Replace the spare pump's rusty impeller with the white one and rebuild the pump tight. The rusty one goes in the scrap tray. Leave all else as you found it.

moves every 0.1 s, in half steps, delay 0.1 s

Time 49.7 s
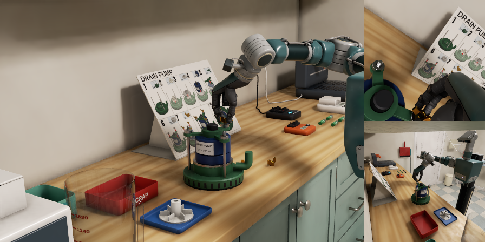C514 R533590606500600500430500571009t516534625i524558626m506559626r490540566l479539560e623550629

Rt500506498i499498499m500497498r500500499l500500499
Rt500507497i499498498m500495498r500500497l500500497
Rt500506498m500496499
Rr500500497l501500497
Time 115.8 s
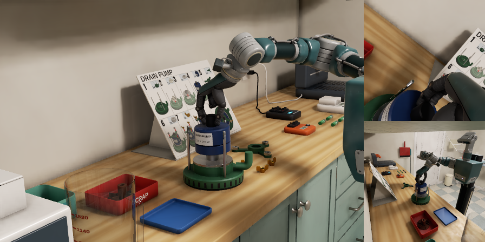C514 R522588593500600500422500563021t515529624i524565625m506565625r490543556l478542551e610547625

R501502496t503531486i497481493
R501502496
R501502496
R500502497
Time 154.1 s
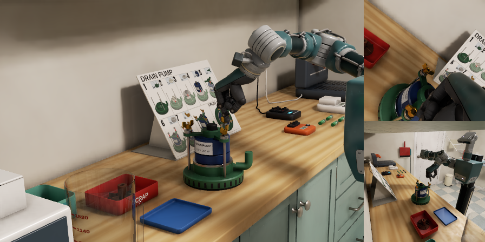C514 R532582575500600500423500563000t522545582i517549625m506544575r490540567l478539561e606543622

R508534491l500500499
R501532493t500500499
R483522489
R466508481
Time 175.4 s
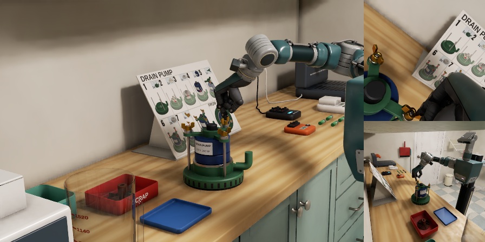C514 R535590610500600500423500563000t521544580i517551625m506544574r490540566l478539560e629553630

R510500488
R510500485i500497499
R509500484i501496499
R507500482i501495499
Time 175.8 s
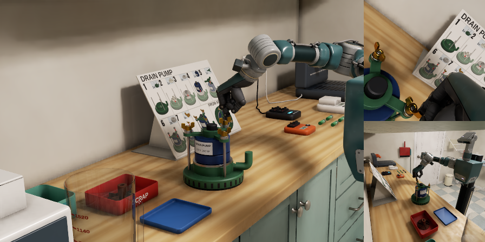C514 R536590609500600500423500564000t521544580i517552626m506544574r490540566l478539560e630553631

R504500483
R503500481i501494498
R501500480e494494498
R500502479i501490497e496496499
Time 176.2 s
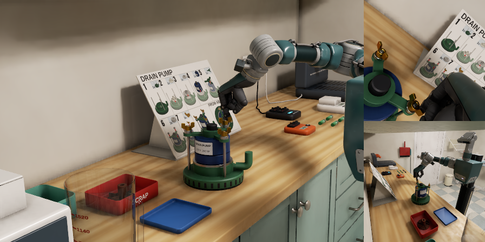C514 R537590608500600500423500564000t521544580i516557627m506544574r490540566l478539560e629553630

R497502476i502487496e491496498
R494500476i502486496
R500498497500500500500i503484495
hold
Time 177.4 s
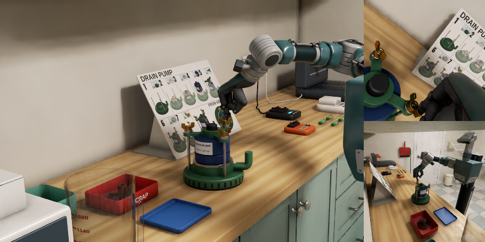C514 R537590609500600501423500564000t521544580i520549625m506544574r490540566l478539560e630552630

R496440483
R489424464
R477422446i499503502
R469436426i499507503
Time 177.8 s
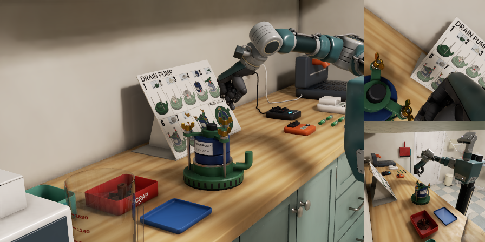C514 R536580606500600499423500564000t521544580i519536619m506544574r490540566l478539560e627547629

R463454411i499507503e427456472
R463468402i499505502e424460466
R462476399i499505502e423462461
R461484398500498500500i500502501
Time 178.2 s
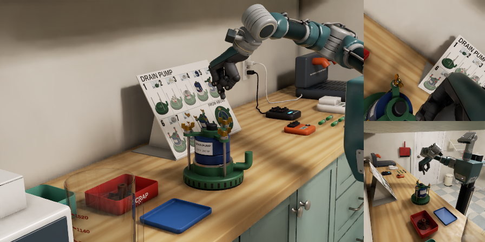C514 R529569590500600499423500564000t521543580i518545623m506544574r490540566l478539560e613538624

R460490400i500501500
R461496401
R465498412
R475502431i500499500
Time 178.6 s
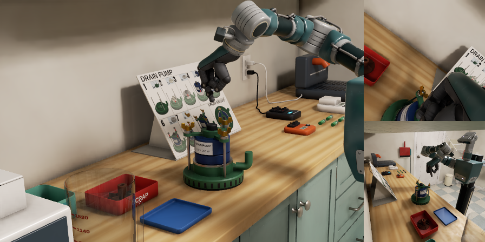C514 R521567569500600499422500563000t521544580i518547624m506544574r490540566l478539560e596533614

R484506454
R493504478500498500500i499500500
Ri500501500
hold
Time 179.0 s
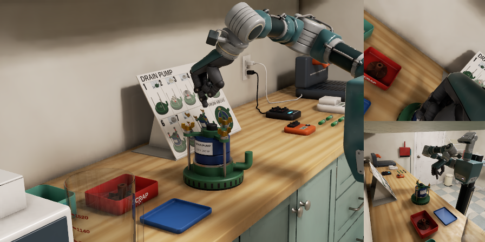C514 R517568559500600499422500563000t521544580i517547624m506544574r490540566l478539560e589532608

hold
Ri500502501
hold
R501500498
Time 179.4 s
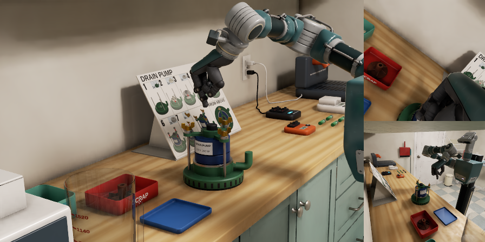C514 R517568560500600499422500562000t521544580i518546624m506544574r490540566l478539560e589532608

hold
R501500498
hold
hold
Rt500500501i499502501
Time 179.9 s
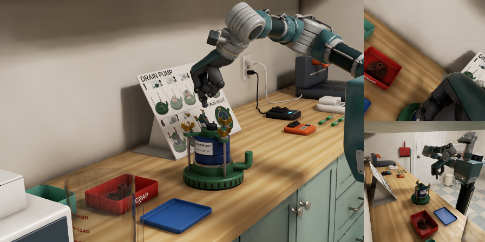C514 R517568560500600499422500562000t521544581i518548625m506544574r490540566l478539560e589532608

Rt499499513i498514503m499500508r500499503
Rt497486535i499531505m499507527r500499519l501498510
Rt495459541i502544502m498533545r498521546l499506534
Rt495448527i502543498m499557540r496555550l495535547
Rt497459508i502529496m499552521r497560533l492563531
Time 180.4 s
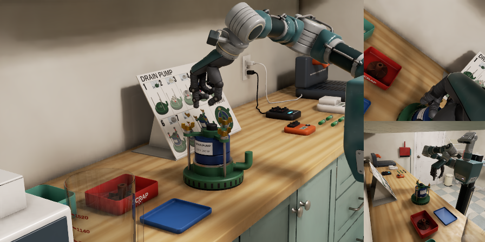C514 R517568560500600499422500562039t517519622i518584629m505562615r489548603l477539585e589532608

Rt499482499i502514497m499530504r500544508l496557507
Rt500493498i503507498m500512499r501516499
Ri502503499r501508498l501510495
hold
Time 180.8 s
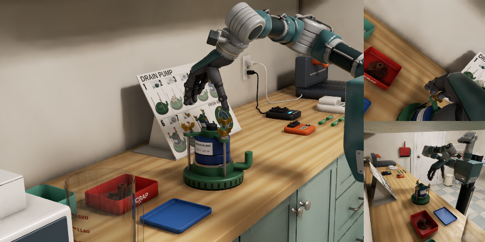C514 R517568560500600499422501562096t515489623i521605624m504605626r488603623l472601604e589532608

hold
hold
hold
hold
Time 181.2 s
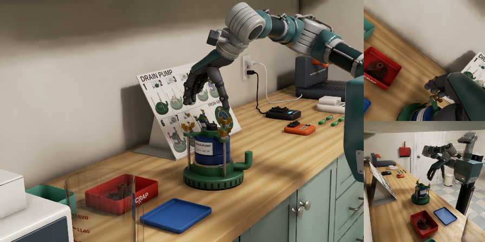C514 R517568560500600499422500562096t515488623i521606624m504606625r488606622l472604602e589532608

hold
hold
hold
hold
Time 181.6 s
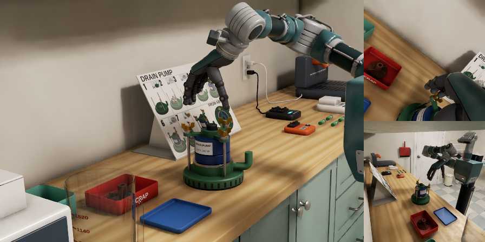C514 R517568560500600499422500562096t515488623i521606624m504606625r488606622l472604602e589532608

done
